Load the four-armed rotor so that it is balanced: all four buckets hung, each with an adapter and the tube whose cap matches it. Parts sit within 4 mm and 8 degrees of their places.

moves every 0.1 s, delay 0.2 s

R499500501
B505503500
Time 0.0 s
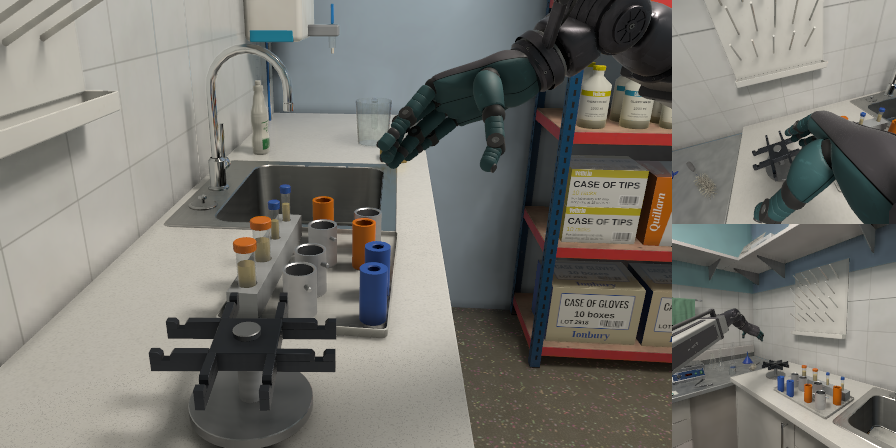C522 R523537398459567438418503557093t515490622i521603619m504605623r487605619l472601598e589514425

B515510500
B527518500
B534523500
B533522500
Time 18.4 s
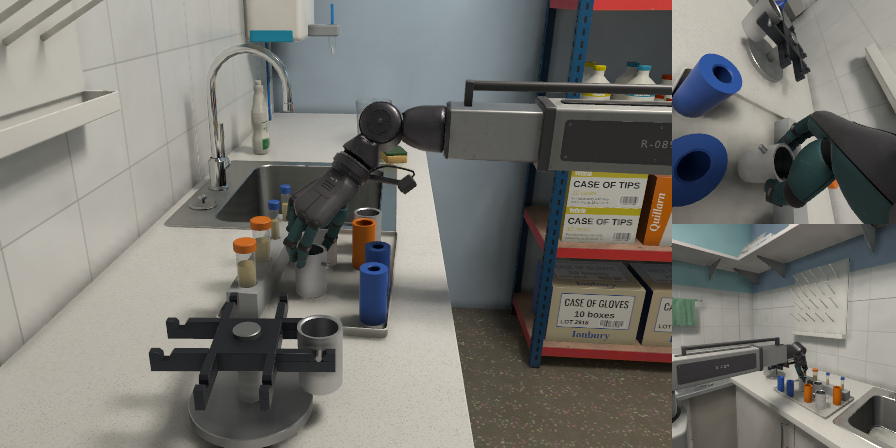C522 R487597470474594522434500425047t515516622i524578623m507578623r492532578l482532570e541549477

Rt502523495i499488499m500488497l502499496
Rr500499496l502499496
Rt502524494i499486498m500486497r500499496l502500496
Rr500499496l501499496
Rr500499496l501499496
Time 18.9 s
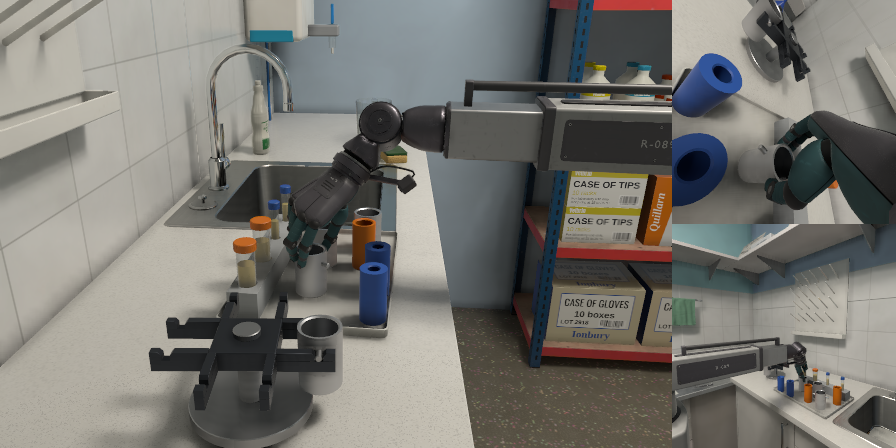C522 R487597470474594522434500425045t515516622i524577623m506577623r492531574l483531566e541549477

Rr500499496l500499496
R499496500r500499496
R499488500r500499496
R499476500500499500500r500499496l500501499
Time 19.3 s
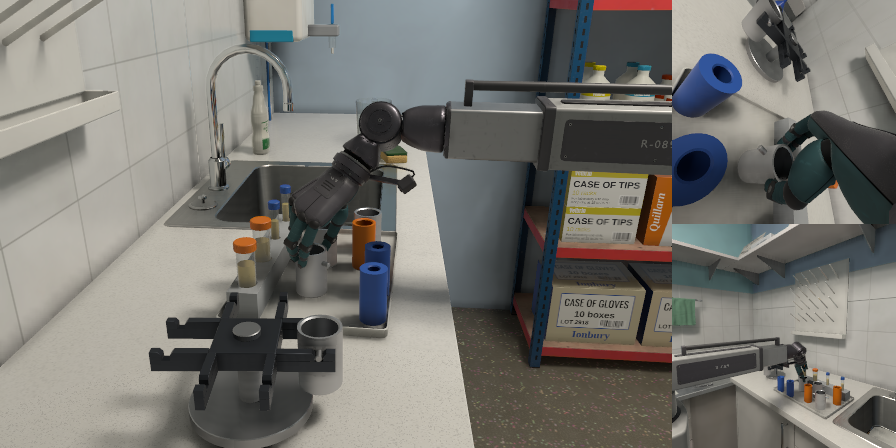C522 R487597470474594522434500425045t515516622i524576623m507576623r492529570l484530560e541549477

R499463498
R498454493500498500500
R497450485500497500500r500500497l501501499
R495453476499495500500
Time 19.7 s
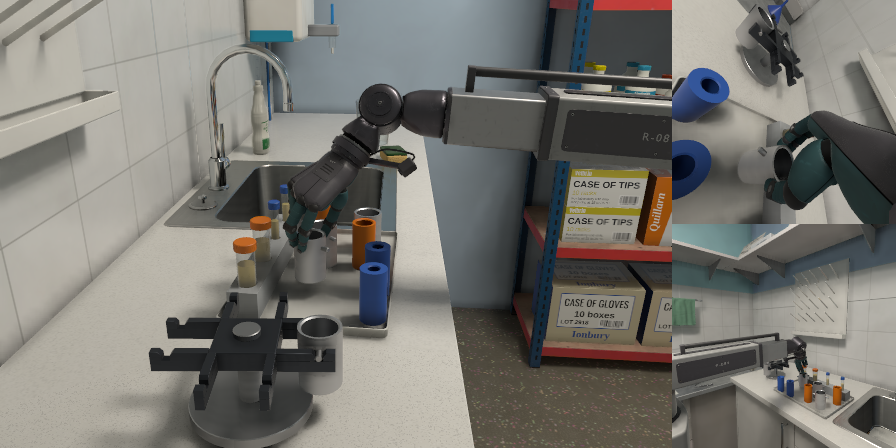C522 R487587469474594522435500424044t516516622i524575623m507576623r492528566l483530558e540542477

R494461466499492500500
R492470457500490500500
R491480452500490500500
R491489449500489500500
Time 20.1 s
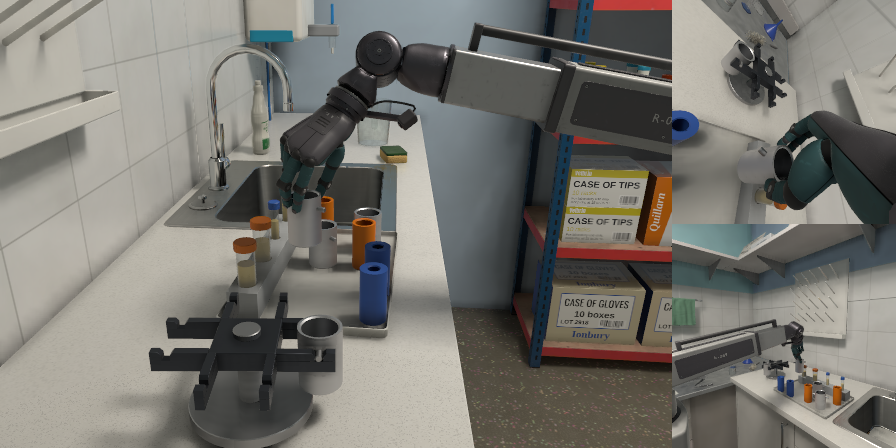C522 R486568460472594520440499420044t516516622i524575623m507576623r493528564l484531556e537526471

R491495447499488500500
R491499447499488500500
R491500447499488500500
R491500447500488500500
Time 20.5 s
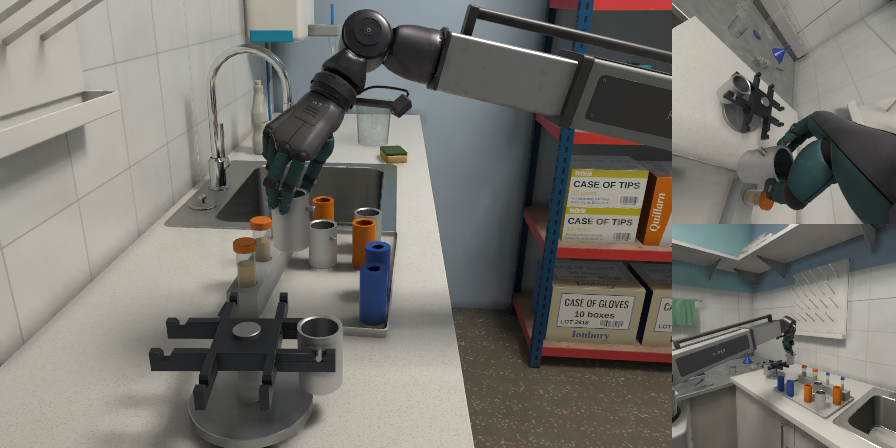C522 R482563438470594516454500411044t516516622i524575623m507576623r493528564l484531556e531521456

R491499447499489500500
R491499447499489500500
R491499447499488500500
R491500447499488500500
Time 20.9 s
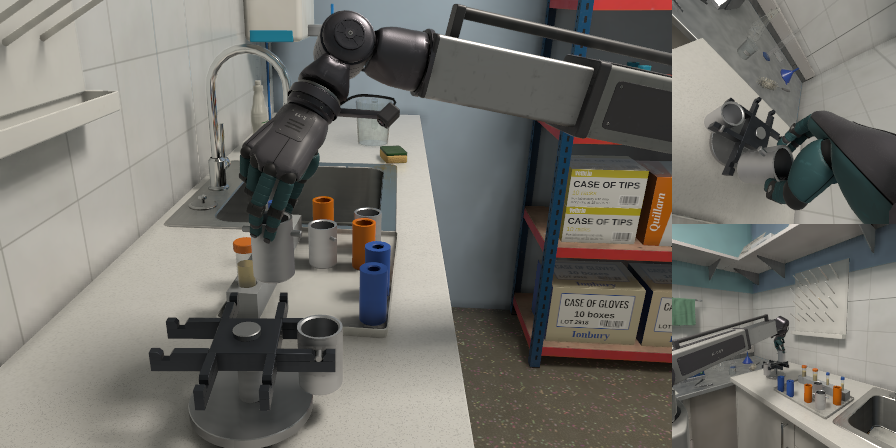C522 R478563415468594511469500405044t516516622i524575623m507576623r493528564l484531556e524520440

R491502447499488501500
R492505450499489501500
R492509454500490500500
R494512464500492500500
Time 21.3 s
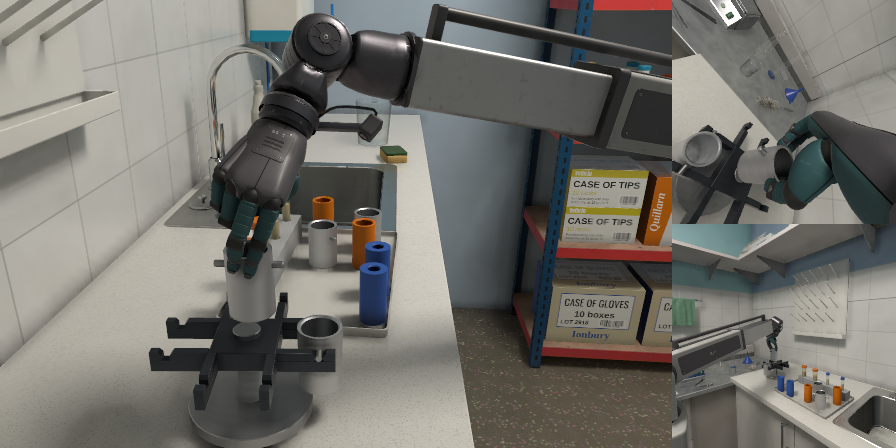C522 R475563392466594505486500401044t516516622i524575623m507576623r493528564l484531556e516521423

R496513478499495500500
R499511491499497500500
hold
hold
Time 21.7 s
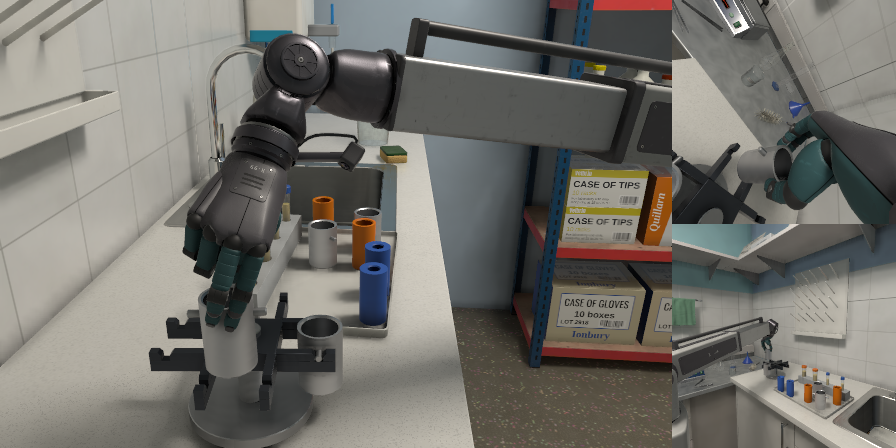C522 R472568377466594501497500400044t516516622i524575623m507576623r493528564l484531556e510525411

hold
hold
hold
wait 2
R500499502500502501500
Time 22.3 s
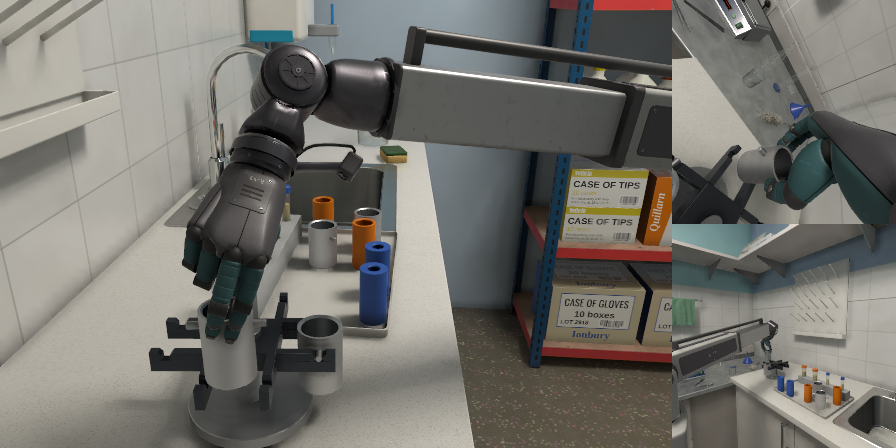C522 R472570376466594500498500400044t516516622i524575623m507576623r493528564l484531556e510526411

R501501503500504501500
R502503503500505501500
R502505502500504501500t500524493r499501498
R501508501
R500513501500501501500
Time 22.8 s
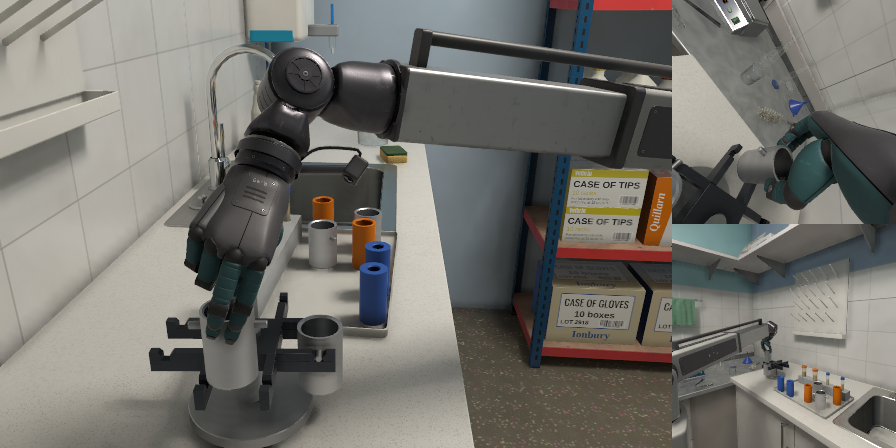C522 R472570376465594502494500400044t516516622i524575623m507576623r493528564l484531556e512527411

R500522501
R500528501
R500526501
R500520502
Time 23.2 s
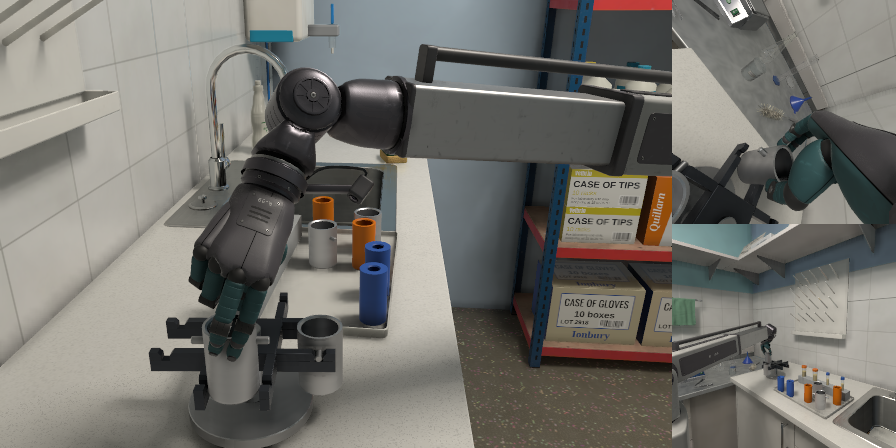C522 R473576376464593503491500400044t514516622i524575623m507576623r492529564l483531556e513532410

R500514502t502524494l500500501
R500511501
R500506501
R500502501
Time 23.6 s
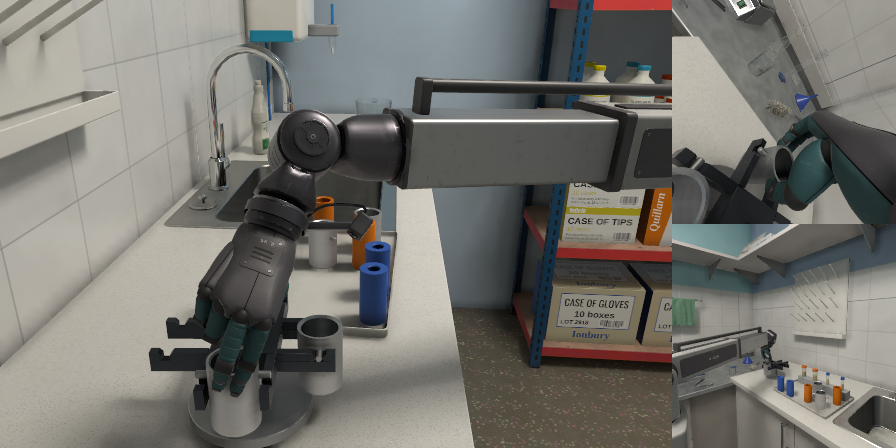C522 R473586377464593503491500400044t514516622i524575623m507576623r492529564l483531556e514540411

hold
hold
Rt502518496i498491499m500490497r500500499
R500500501t501506499i499497500m500496499r500500499
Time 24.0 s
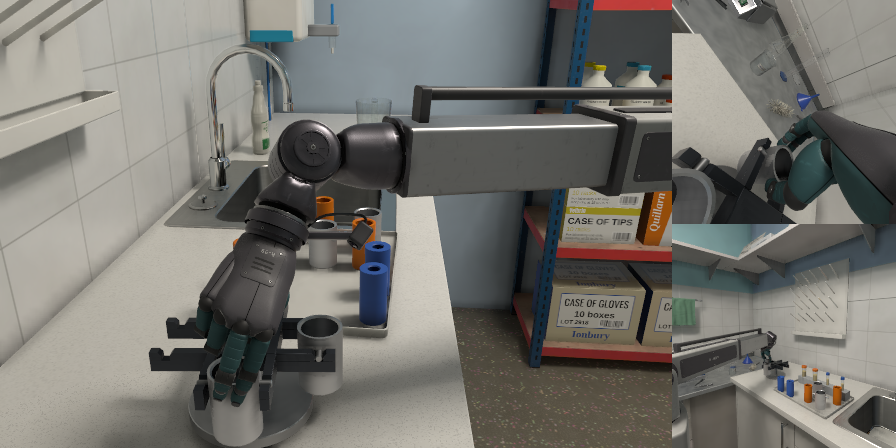C522 R473588376464593503491500400044t515516622i524575623m507576623r492529564l483531556e514542410

Rt500499500i500501500m500501500r499500500l499500500
Rr499500500l499500500
Rt500499500m500501500r500500499l501500500
Rt500499500i500501500r501500500l501500500
Rt500497500i500503500m500503500r500500501l501500501
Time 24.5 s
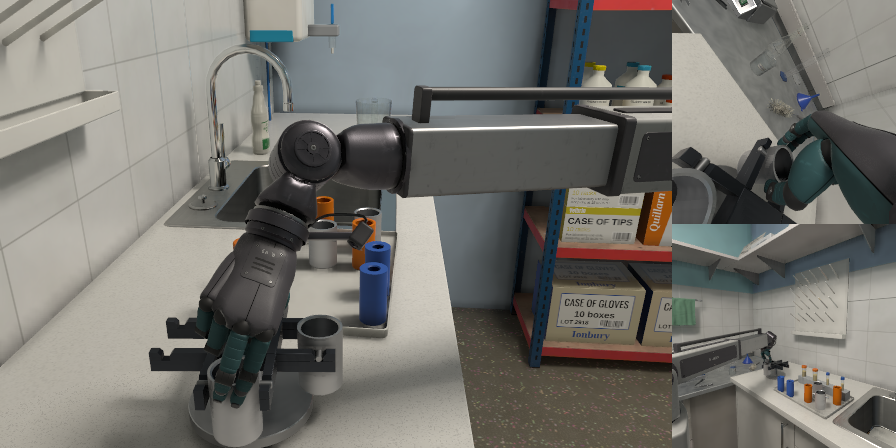C522 R473588376464593503491500400048t515514622i524577623m507579623r492529564l482531556e514542410

Rt500495500i500507500m500506500r500500503l500499504
R500499501t500497500i500505500m500505500r500499506l501499507
R500492501t500499500r500502508l500500505
R500483503t500501500m499500500r500501506l500501508
R503476515500503500500l500501507
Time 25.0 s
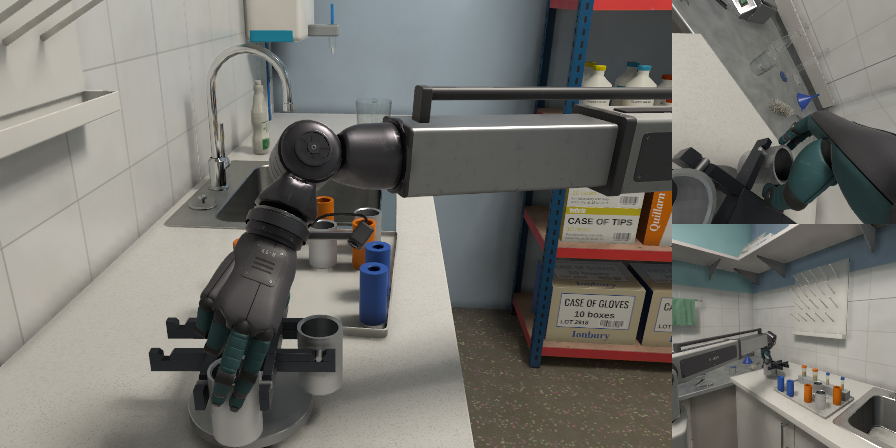C522 R473587376464593503491500400058t515510622i524583623m507584623r492528569l483530561e514542410

R508475530500507499500t500499500i500502500m500501499r499502505l500502507
R513482545500510499500t500499500r499501503l500501503
R515492553500512499500m500501500r499501502l500501502
R516498557500513500500r500501501l500501502
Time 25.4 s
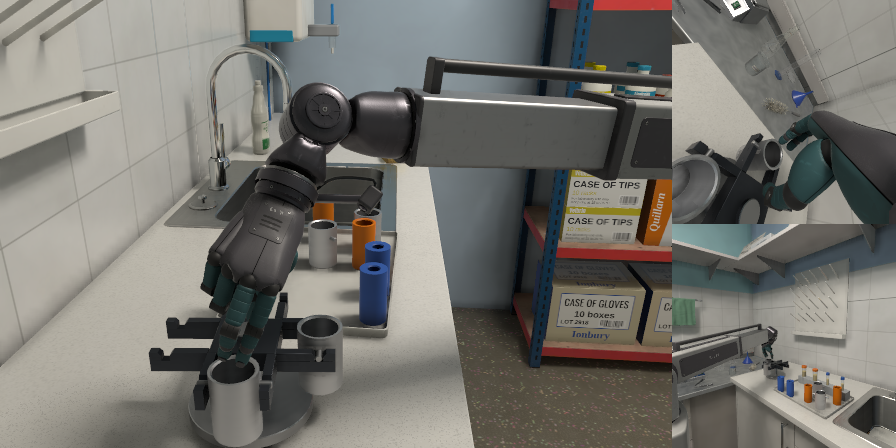C522 R475578384465593505485500401058t515510622i524584623m506584623r492530576l482532569e516534415

R516500557500514500500
R516500557500514499500
R516500557500513499500
R516500557500513499500
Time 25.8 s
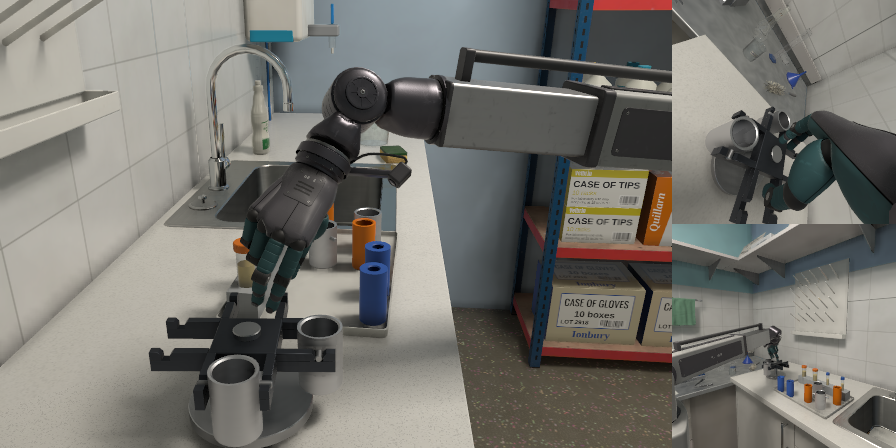C522 R482577408466594511467499406060t515510622i524585623m506585623r491532578l482533570e528533432

R516500557500513499500
R516500557501513499500
R515500556501513499500
R515500557500514500500
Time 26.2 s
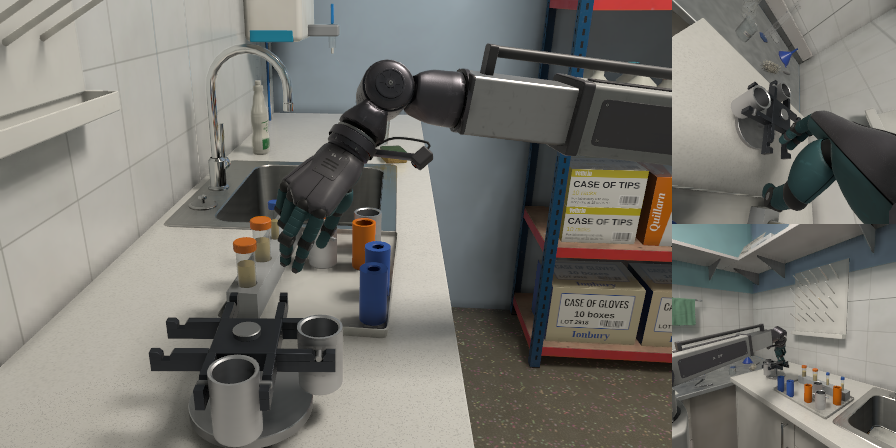C522 R489577431470594516450499414060t515510622i524585623m506585623r491532578l482533570e539533449

R515500557500514500500
R516500557500513499500
R515500556501513499500
R515500557501513499500
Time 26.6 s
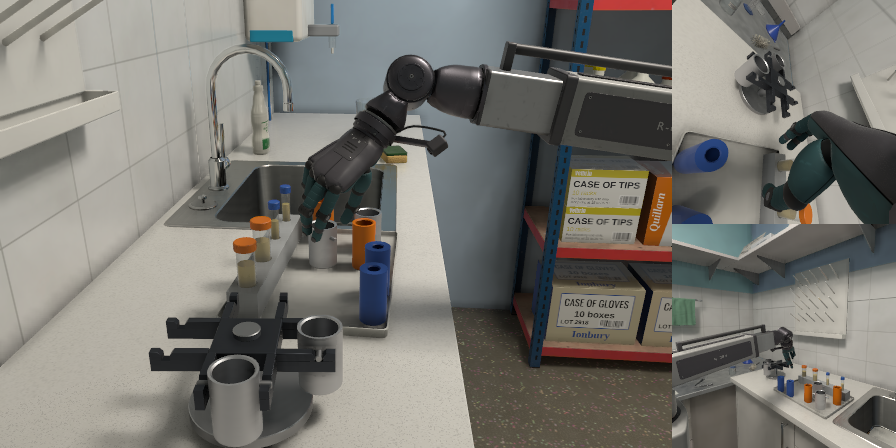C522 R496577455474594521434498425060t515510622i524585623m506585623r491532578l482533570e548534464

R515500556500513499500
R515500556500514499500
R515501557500514499500
R515502557501513500500
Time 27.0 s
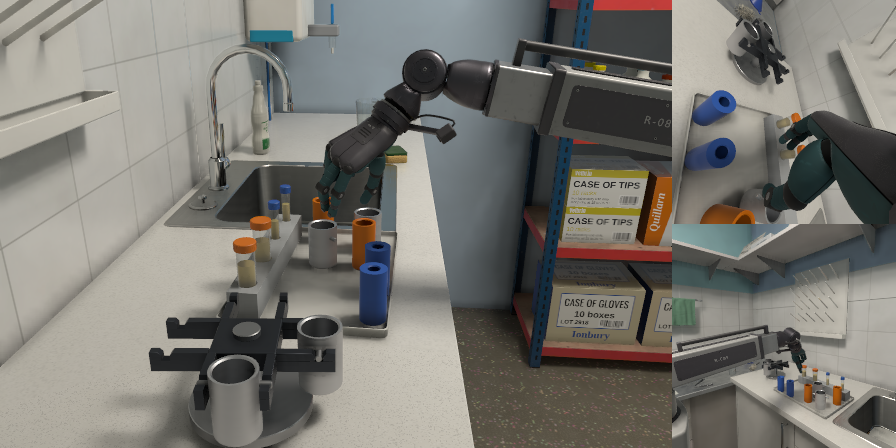C522 R503577479479595524421499439060t515510622i524585623m506585623r491532578l482533570e556534479

R515505556501513500500
R514511552500512499500
R512517547500511499500
R508521532501508500500
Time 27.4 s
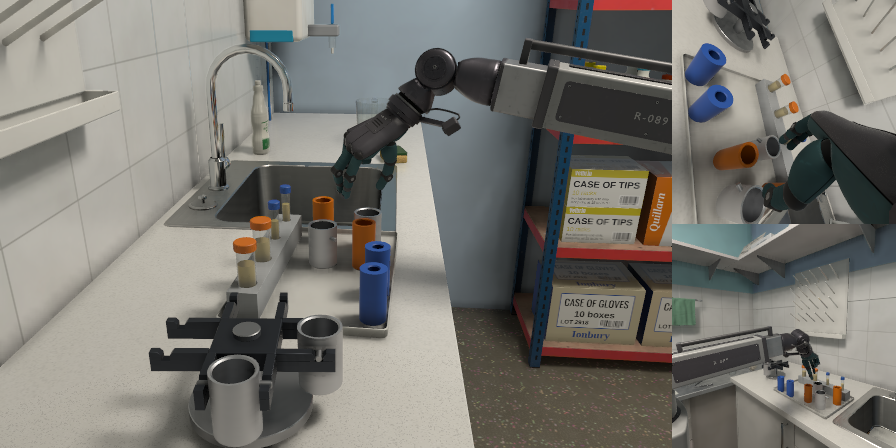C522 R510579502484595528411499455060t515510622i524585623m506585623r491532578l482533570e563534493

R504520516501504500500
R501513505
R499505501
hold
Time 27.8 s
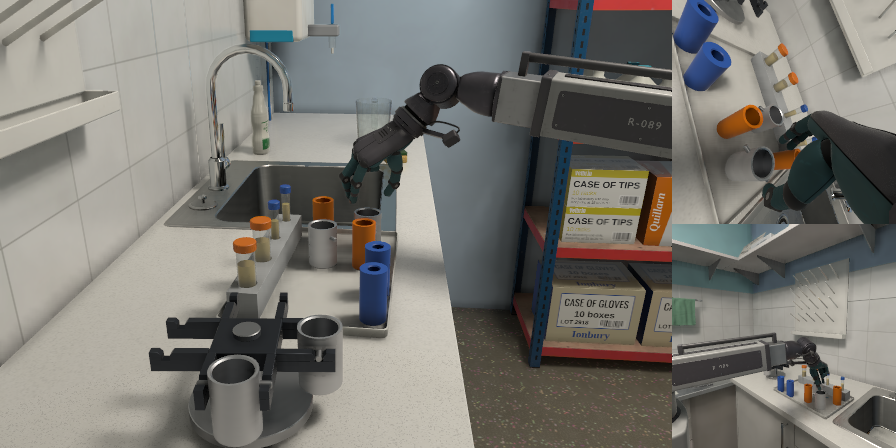C522 R513586514487595529407499463060t515510622i524585623m506585623r491532578l482533570e567540502

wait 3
R499501500
R499501499
hold
hold
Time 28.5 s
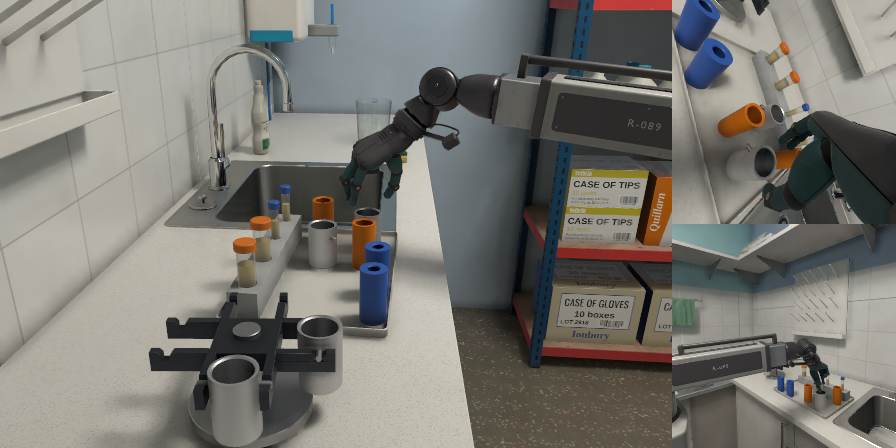C522 R513587514487595529407499463060t515510622i524585623m506585623r491532578l482533570e566541502

hold
R498506500500501499500
R498512499
R498517499
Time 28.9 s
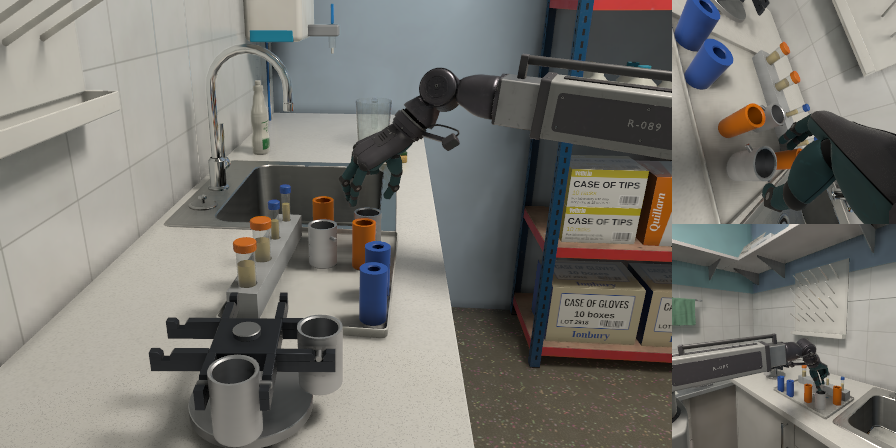C522 R513587513487595529407499463060t515510622i524585623m506585623r491532578l482533570e566541501

R498518499501500500500
R498516499
R499513499
R500508500
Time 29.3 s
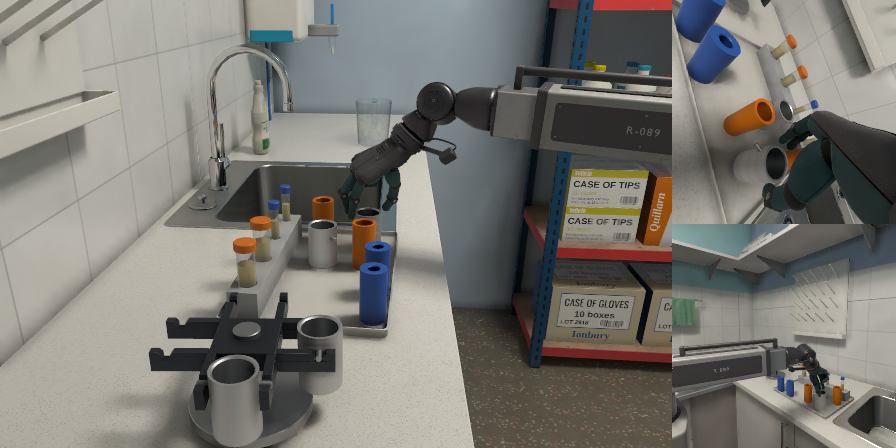C522 R513594513488595530407500464060t515510622i524585623m506585623r491532578l482533570e566546501

hold
hold
Rt500502500i500497500m500498500
Rt500505500i500494500m500495500
Rt500509500i500491500m500491500
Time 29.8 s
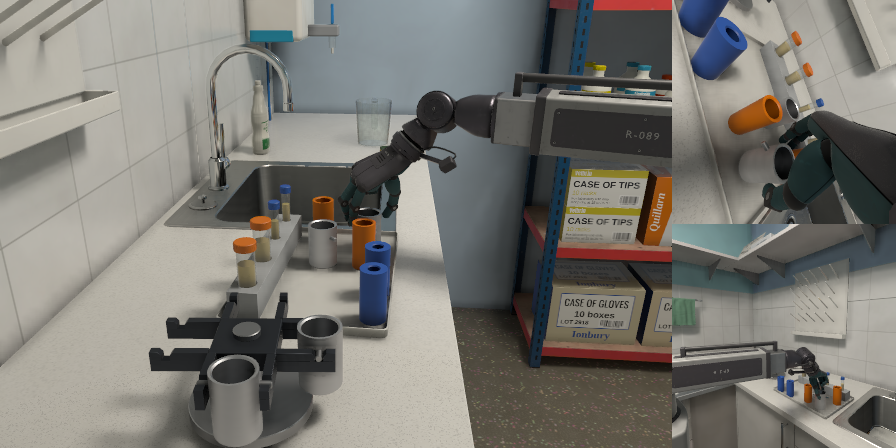C522 R513597513488595530407500464060t515510622i524585623m506585623r491532578l482533570e566549500

Rt500511500i500494500
Ri500495500m500494500
Rt500501499i499497500m500497499r500499499l501500500
Rt501510498i499492500m500492498r500499496l501499497
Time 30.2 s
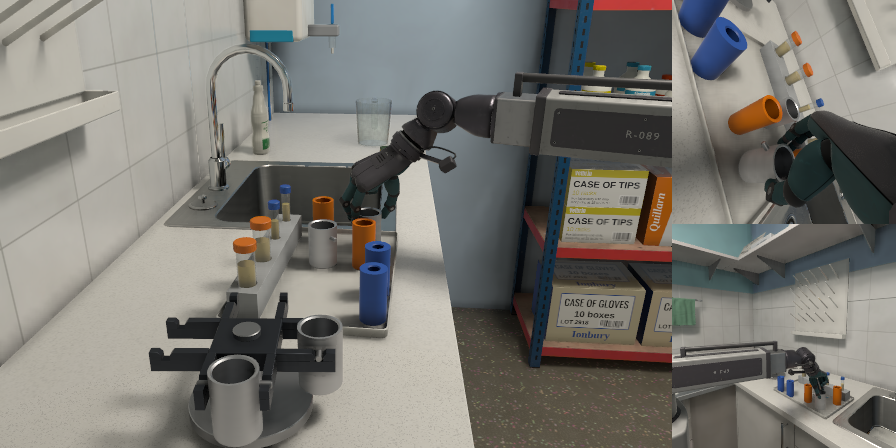C522 R513597513488595530407500464047t515516623i524578623m506579623r491532578l482533570e566549500

Rt502520495i498488499m500488497l502499496
Rt502522495m500488497r500499496l502499496
Rt502525493i499485498m500485496r500499496l502499496
Rr500499496l501499496
Rr500499496l501499496
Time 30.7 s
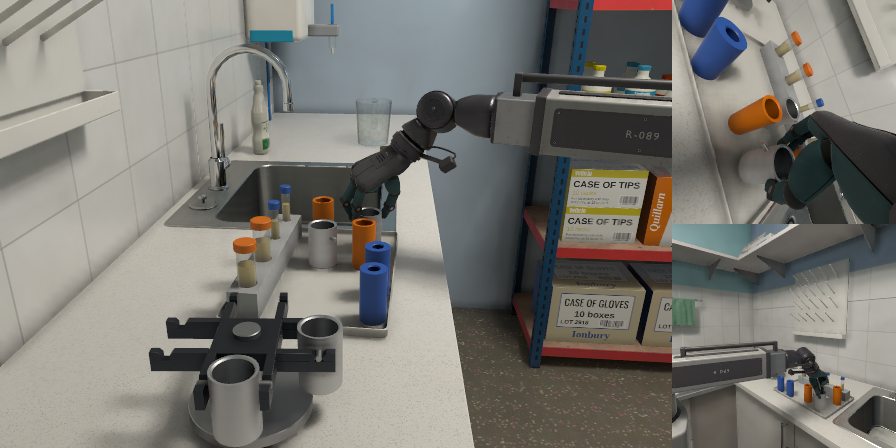C522 R513597513488595530407500464045t515517622i524576623m506577623r492531575l483531567e566549500

Ri498486498r500499496l501499496
R499499500t503525494r500499496l501500497
R499492500r500499496l500500498
R499483500r500499496l500501498
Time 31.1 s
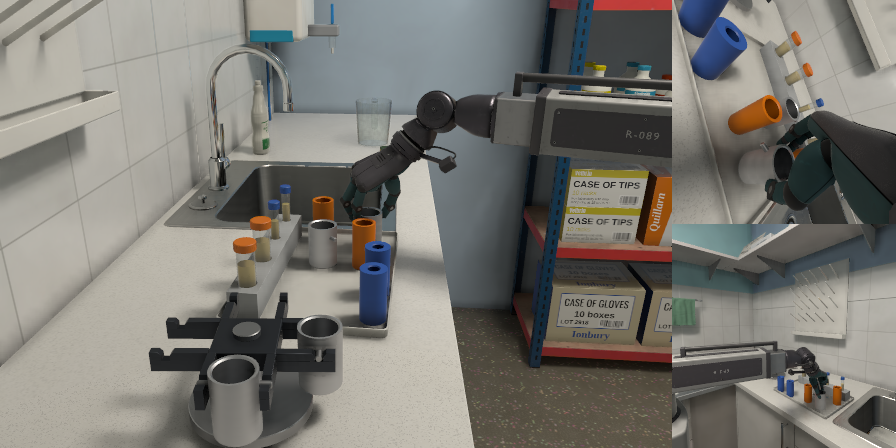C522 R513597513488595530407500464044t515516622i525575623m506576623r492529571l484530561e566549500

R499469501
R498457500t502526493r500500496l500501498
R496449495500501500500
R492449488
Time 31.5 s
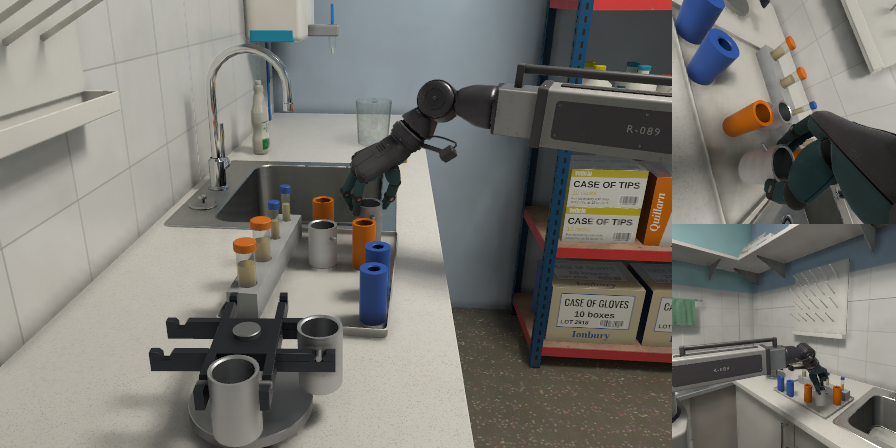C522 R513590513488595530407500464044t516516622i524575623m506576623r492528567l483531558e566544500

R485459475500501500500
R479472463500502500500
R475486455500503500500
R473496453500503500500
